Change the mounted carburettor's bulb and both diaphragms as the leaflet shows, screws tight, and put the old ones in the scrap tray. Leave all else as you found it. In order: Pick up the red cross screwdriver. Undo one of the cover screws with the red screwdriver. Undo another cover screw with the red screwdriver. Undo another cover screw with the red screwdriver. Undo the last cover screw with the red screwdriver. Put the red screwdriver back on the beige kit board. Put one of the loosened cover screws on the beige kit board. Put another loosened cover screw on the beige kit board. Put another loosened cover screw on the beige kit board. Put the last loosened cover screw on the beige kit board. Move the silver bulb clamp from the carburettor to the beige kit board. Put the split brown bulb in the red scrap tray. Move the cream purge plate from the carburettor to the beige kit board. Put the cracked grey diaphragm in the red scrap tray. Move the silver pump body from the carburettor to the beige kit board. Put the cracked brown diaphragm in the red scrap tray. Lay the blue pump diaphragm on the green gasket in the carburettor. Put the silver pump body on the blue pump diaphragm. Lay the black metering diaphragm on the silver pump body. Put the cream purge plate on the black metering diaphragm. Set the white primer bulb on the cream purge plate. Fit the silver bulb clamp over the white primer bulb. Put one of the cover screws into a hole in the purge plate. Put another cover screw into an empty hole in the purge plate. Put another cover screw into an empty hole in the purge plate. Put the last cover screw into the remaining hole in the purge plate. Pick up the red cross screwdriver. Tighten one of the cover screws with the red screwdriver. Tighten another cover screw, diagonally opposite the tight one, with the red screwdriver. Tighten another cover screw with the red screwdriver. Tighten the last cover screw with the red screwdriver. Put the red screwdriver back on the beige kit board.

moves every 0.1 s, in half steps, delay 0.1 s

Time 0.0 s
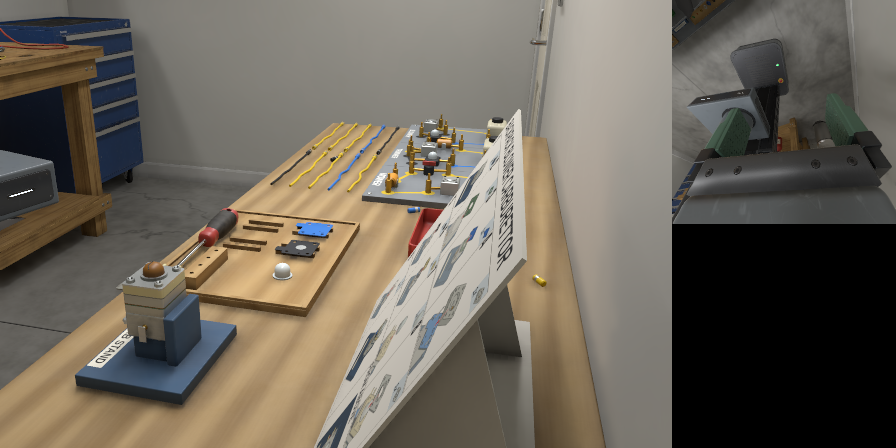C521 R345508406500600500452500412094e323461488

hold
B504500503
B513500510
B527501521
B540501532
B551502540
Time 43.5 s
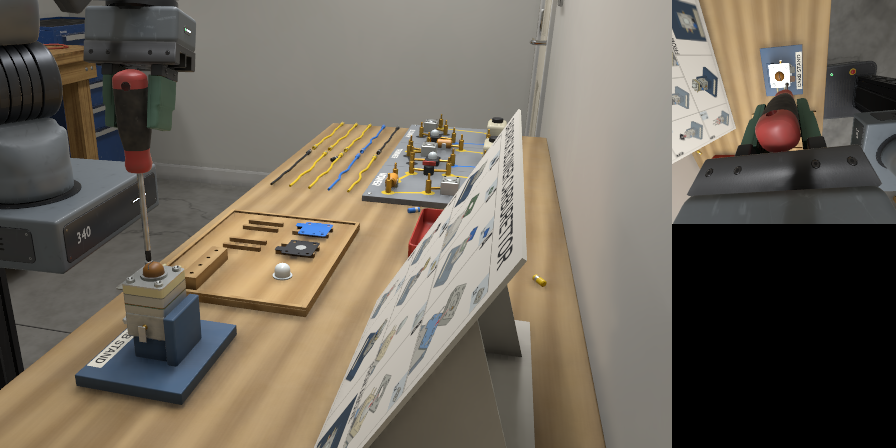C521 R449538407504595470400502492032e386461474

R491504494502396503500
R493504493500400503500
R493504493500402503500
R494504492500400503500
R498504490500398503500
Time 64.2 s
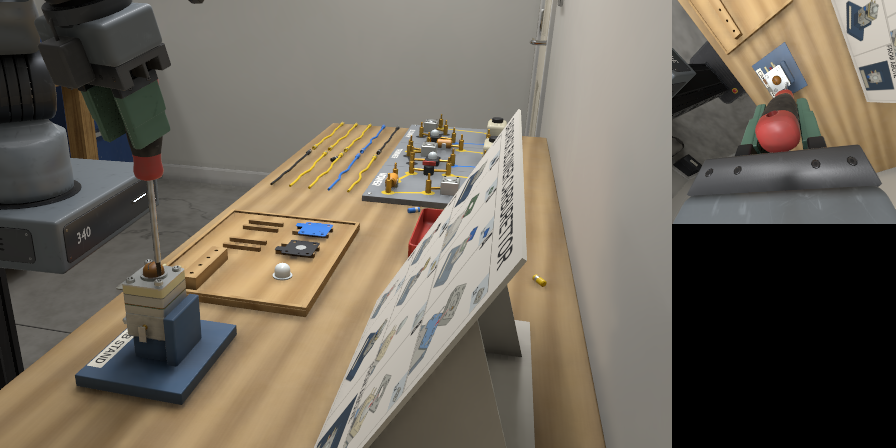C521 R453536393522595520568500427032e397468452

R496500508500620500500
R499498508501620502500
R500498510501618502500
R501498509500612500500
R503498508500608500500
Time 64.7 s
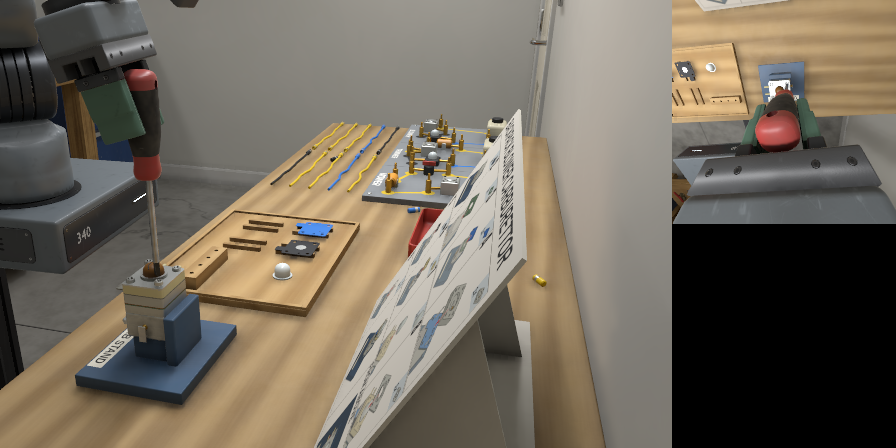C521 R453536395528596491468500405032e391463464

R505500507500608500500
R506500505500606500500
R507500503500606500500
R507500503502606499500
R508500501499610498500
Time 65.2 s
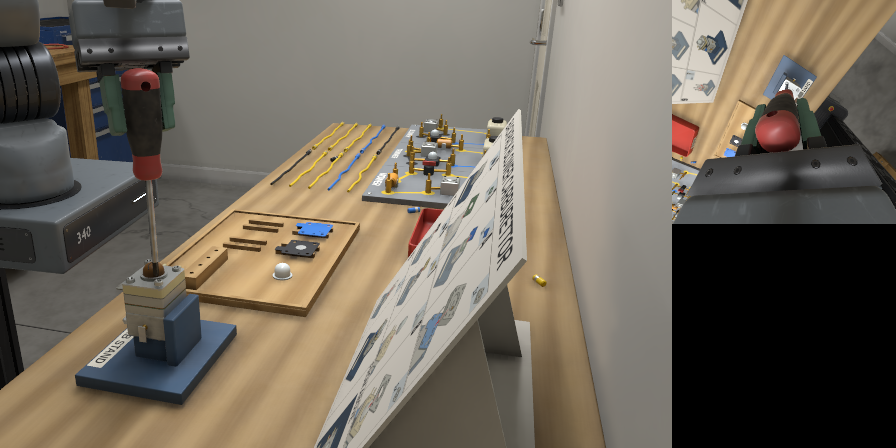C521 R454536396509596472404500472032e393463467

R507498500499614498500
R508500497500620500500
R508500497500622500500
R508500494500622500500
R505500494499620498500
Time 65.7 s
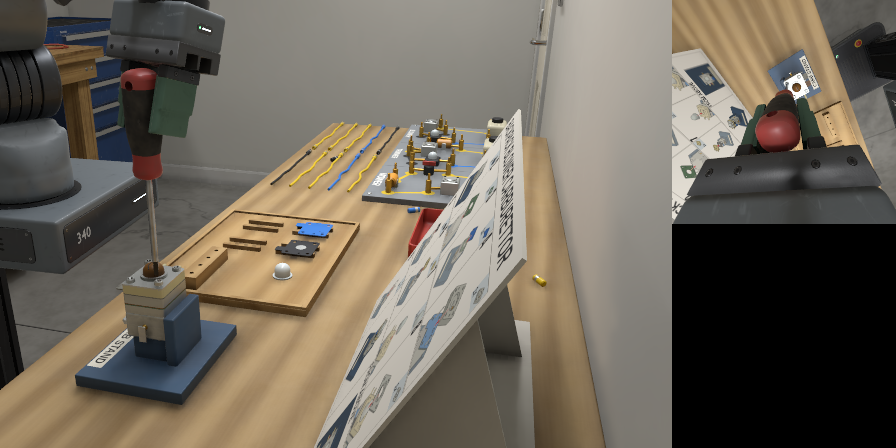C521 R456536396480596479429500570032e404468459

R503502493500610500500
R502504496500576500500
R502506499500542500500
R500512500
R500514500500490500500
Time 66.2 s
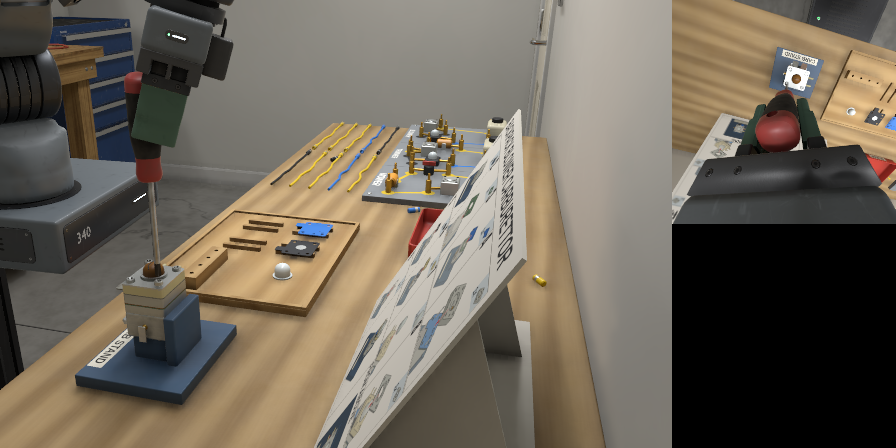C521 R457537395471596494481500598032e410472453

R498508501500462500500
R498502504500452500500
R500502503500468500500
hold
hold
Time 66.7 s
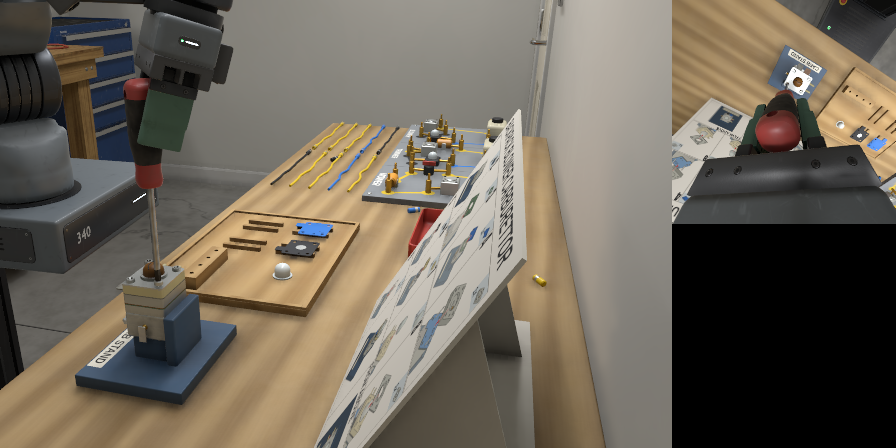C521 R457538395474596487457501590032e408470455

R495502503500454500500
R493502507502406499500
R491502509500384500500
R491502504501382502500
R491502501502382503500
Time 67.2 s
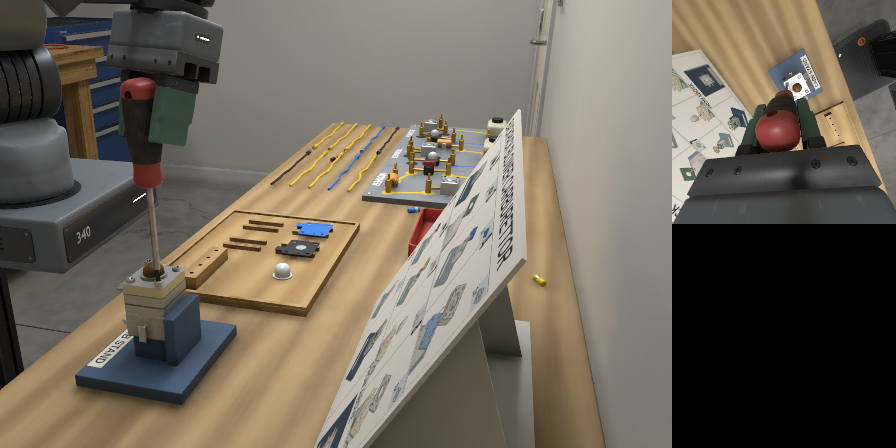C521 R455538396491595472406502535032e399465463

R490502500502384503500
R490504497502388503500
R491504494500394503500
R493504493500398503500
R494504492500398503500
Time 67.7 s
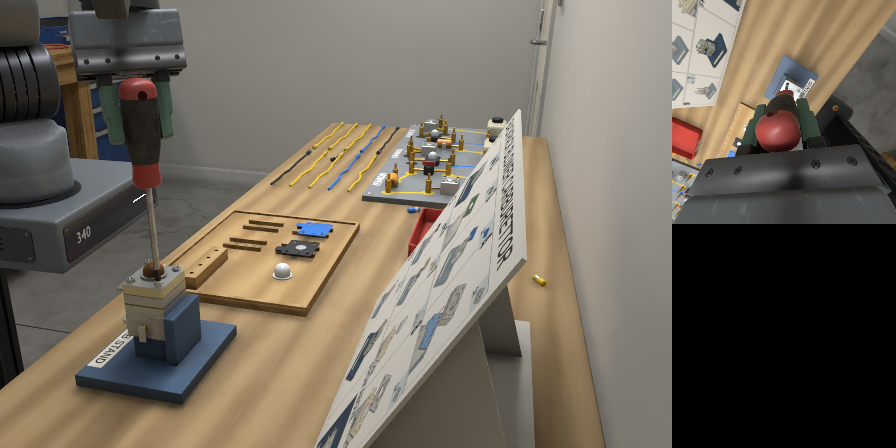C521 R453538396519595477419502441032e391462467

R496502491498396504500
R498502490498394504500
R500502490498394504500
R500502490497388502500
R502502489497384502500
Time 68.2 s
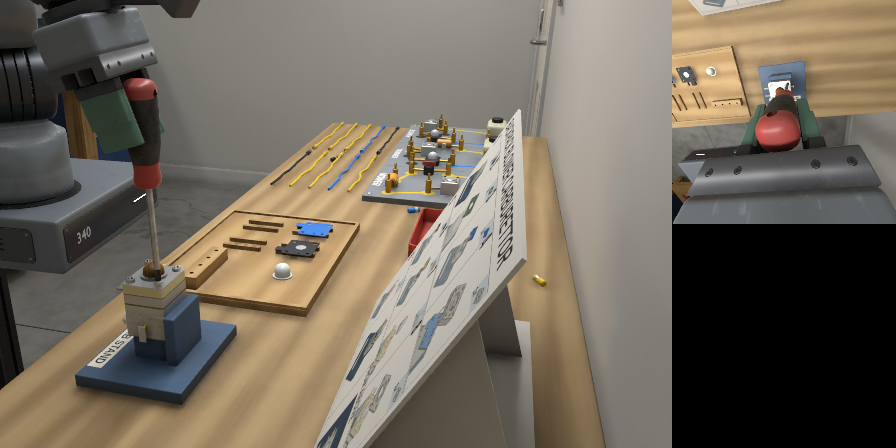C521 R453538394530595502503501400032e393465460

R505502489497382500500
R508502490497382500500
R510502493497382500500
R511502495496382498500
R510502498498380497500
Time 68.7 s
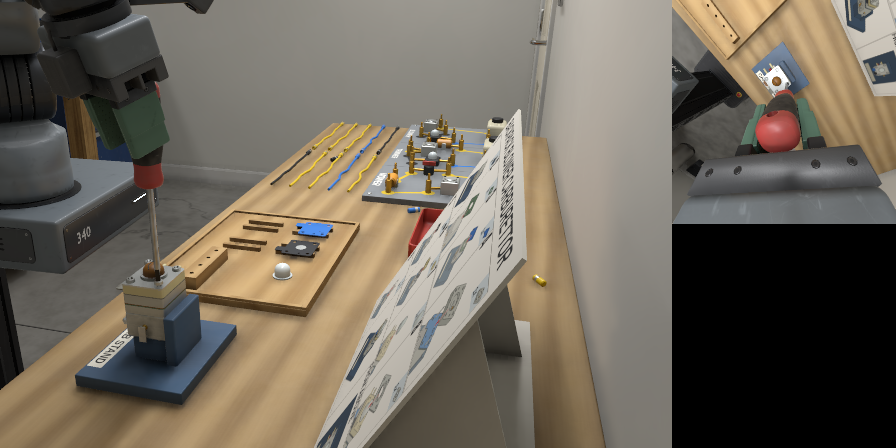C521 R454538392512596527589501455032e401472447

R510502500498382497500
R508502501499384498500
R506500501500396497500
R503490500500438497500
R500484500499494498500
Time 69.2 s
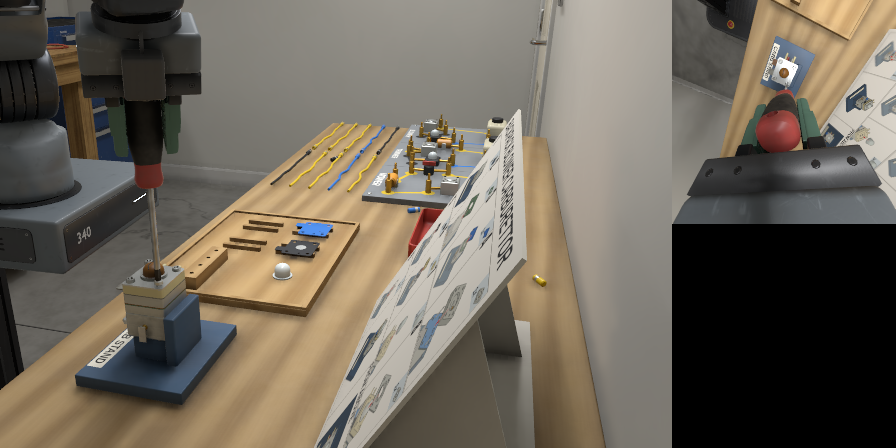C521 R456537392487596526591500542032e409477444

R496486501500556500500
R492494499500600500500
R490498500500618500500
R491498501500620500500
R493498505500622500500
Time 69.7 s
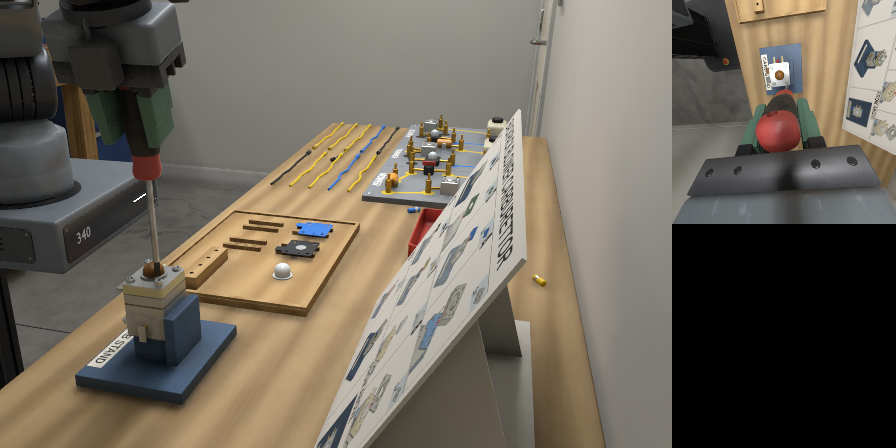C521 R454536392511596527593500464032e401472447

R493498505500622500500
R493498507500622500500
R496500508500620500500
R500500510500622500500
R500498510500620500500
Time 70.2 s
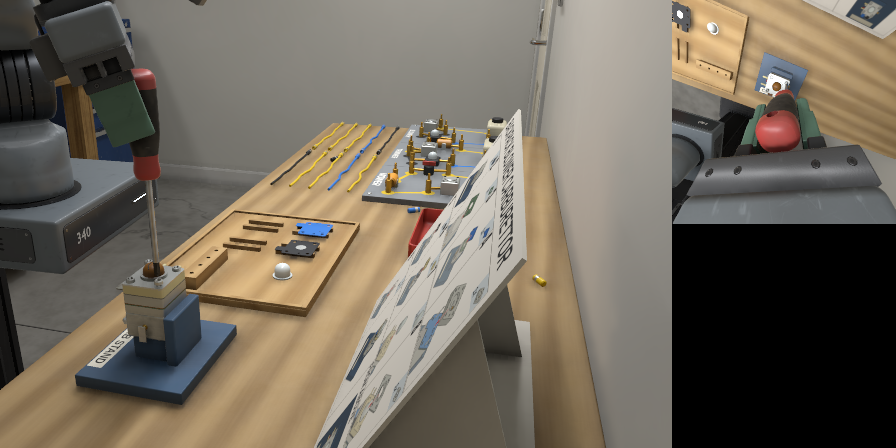C521 R453536394529596502509500400032e393464460

R501498509502616499500
R503500508502612499500
R505500507501610502500
R506498505500606500500
R507498503500606500500
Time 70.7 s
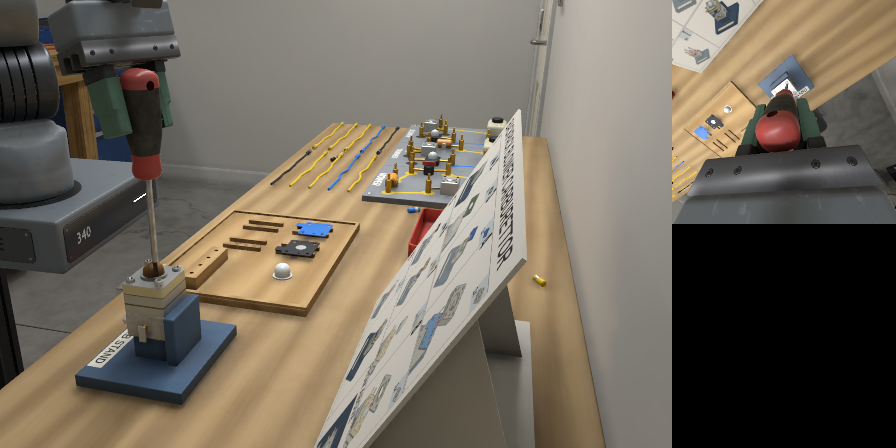C521 R454536396518596477421500439032e391462467

R507500503500606500500
R508500501500608500500
R509500499499616498500
R508500497499620498500
R508500497500624500500
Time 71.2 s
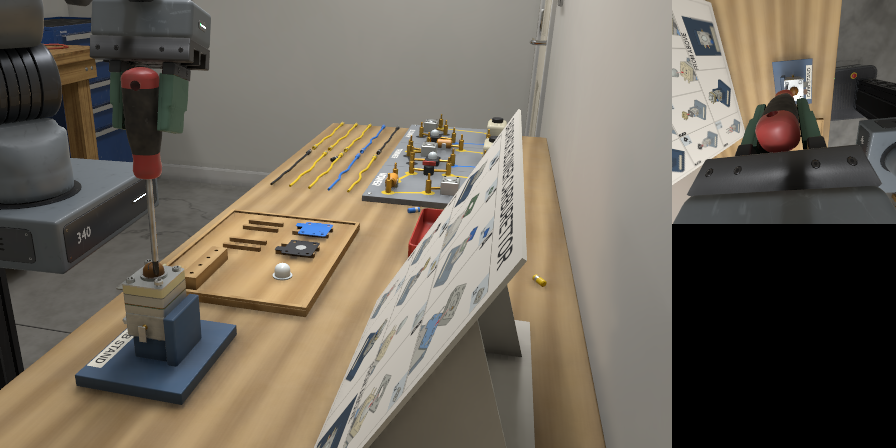C521 R456536396490596472406500535032e399465463

R507500495500624500500
R507500493499622498500
R504502492499606498500
R502504496500574500500
R500508500500538500500
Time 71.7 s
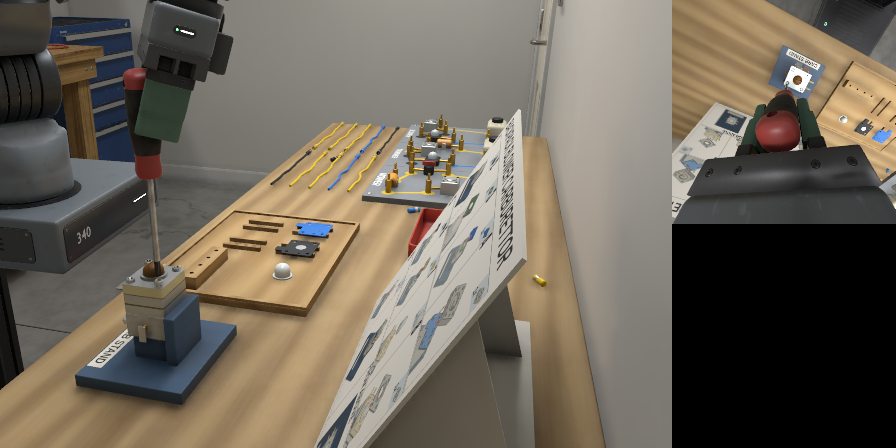C521 R457536395472596493475500597032e409472454

R500512500
R498512501500488500500
R498508501500460500500
R500502503500452500500
R500502503500472500500
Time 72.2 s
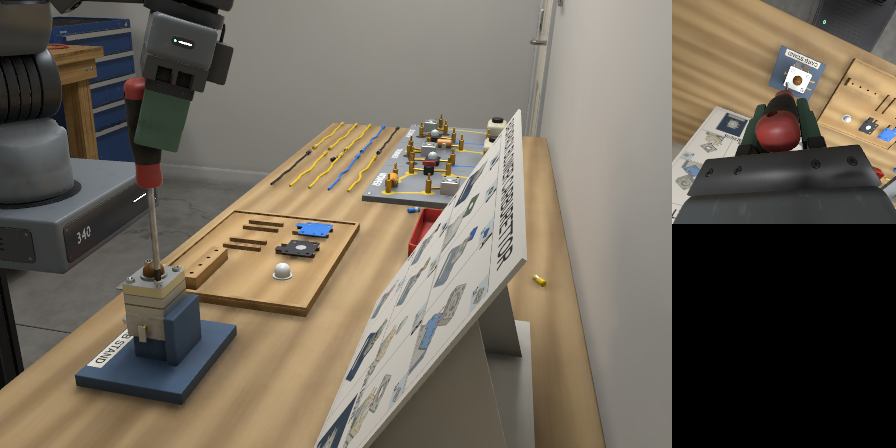C521 R457538395474596488460501592032e408471455

hold
hold
R496502505500452500500
R493502507502404499500
R491502509500382500500
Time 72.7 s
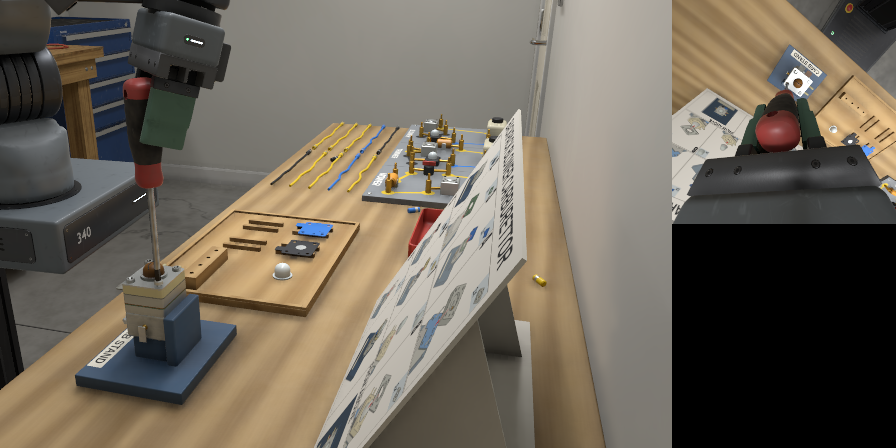C521 R456538396480596478430502571032e404468459

R491502504501384502500
R491502501502384503500
R489502498502384503500
R490502497502388503500
R492502496500394503500
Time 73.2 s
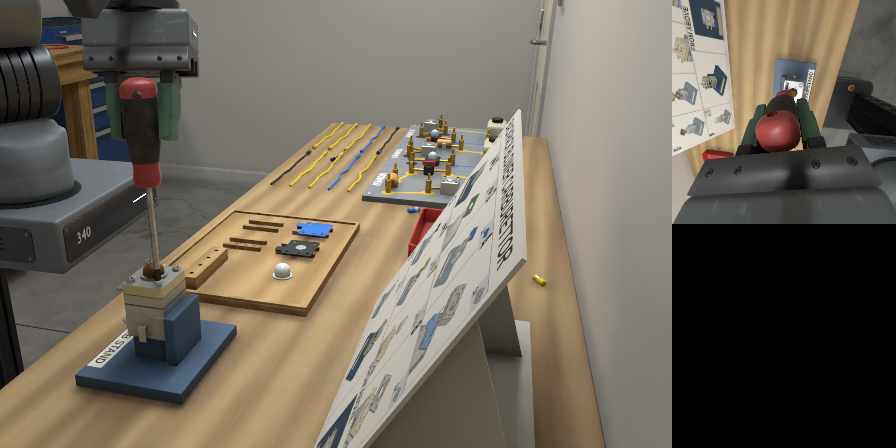C521 R454538396510596472403502474032e392463467

R494502495500398503500
R494502492500396503500
R496502491500396503500
R498502490498392504500
R500502490497388502500
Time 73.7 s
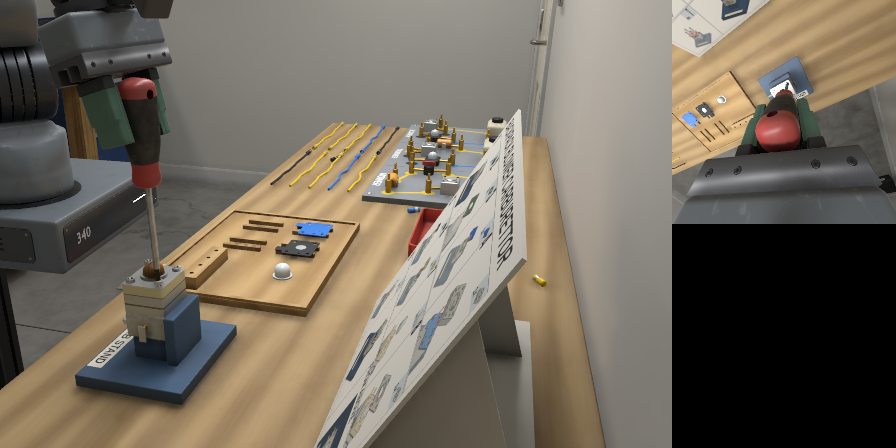C521 R453538395528595491464502407032e391463464

R502502489497384502500
R503502490498384501500
R506502491497382500500
R507502493497380500500
R510502493497380500500
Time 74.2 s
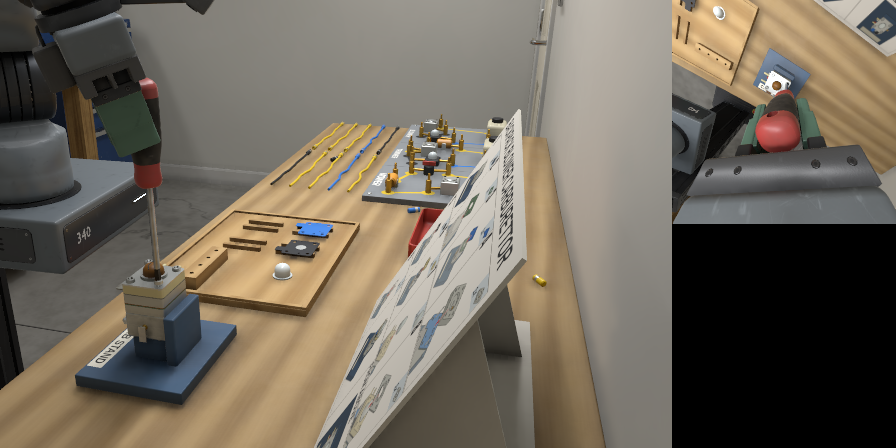C521 R453538392522596520564501423032e398469451

R511502495499382498500
R510502498498382497500
R510502500498382497500
R508502501499382498500
R506498501500398497500
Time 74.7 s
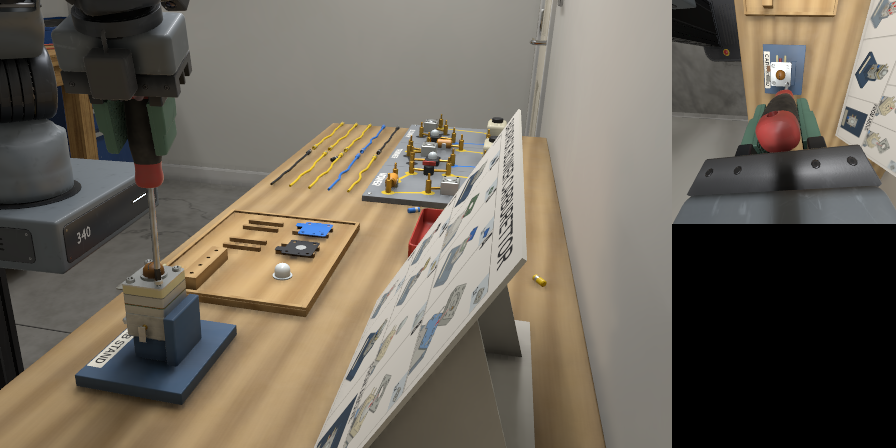C521 R455538392493596528598501519032e407476444

R503490500500444497500
R500484500499500498500
R494486499500562500500
R492494499500604500500
R490498500500620500500
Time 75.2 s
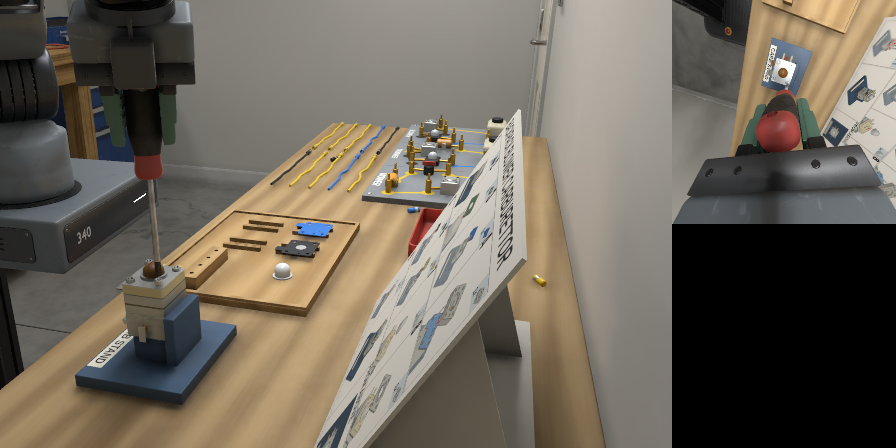C521 R455536392499596529600500503032e405474445

R492498503500620500500
R493500505500620500500
R493498505500620500500
R493498507500620500500
R496498508500622500500
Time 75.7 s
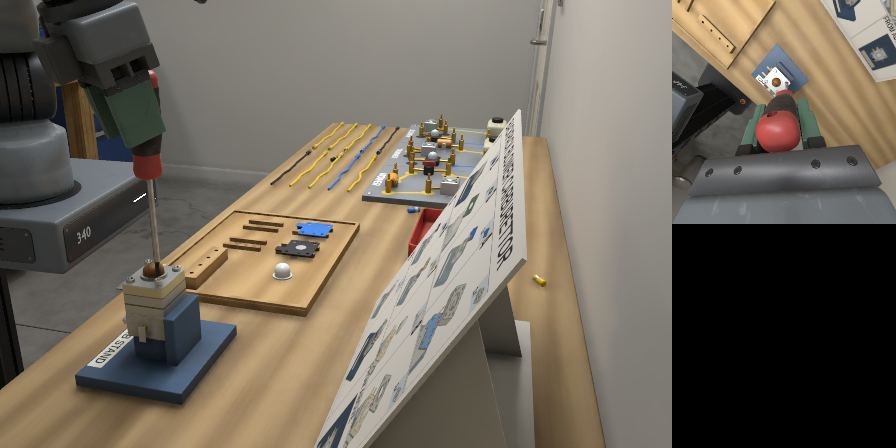C521 R453535393526596514548500412032e395467455

R499498508500620500500
R501500509501618502500
R501500509503616500500
R503498508502612499500
R505498507500610500500
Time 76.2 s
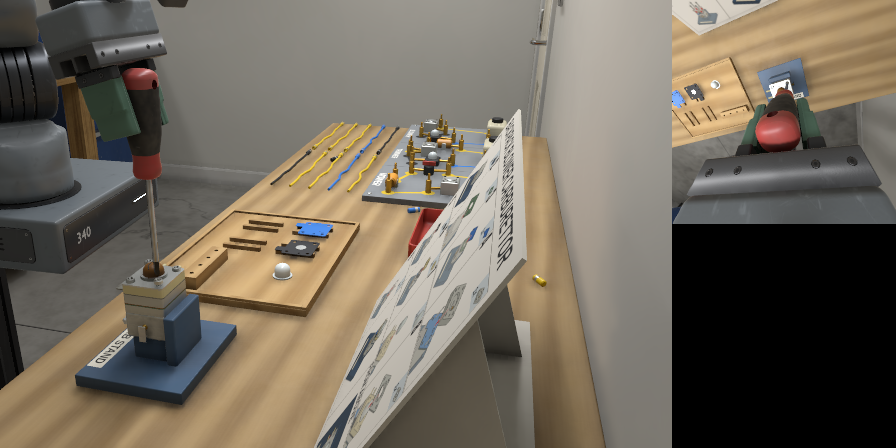C521 R453535395525596485447501415032e390463466

R506500505500606500500
R508500504500606500500
R507500503500606500500
R508500501500610500500
R509500499500616500500
